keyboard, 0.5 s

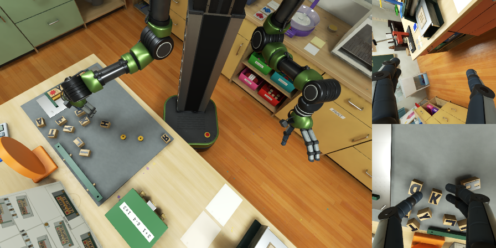R -398 796 404, 0 100 0, 92 0 -40, 45, tips 0 -32 145, 12 31 147, -12 31 147. L 494 618 193, 15 62 -77, -11 78 61, 126, tips 0 75 145, 12 -74 147, -12 -74 147. Base. Camera 869, 10 91 41, 99 -10 0

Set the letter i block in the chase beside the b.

R> d13 s127 q13 x1
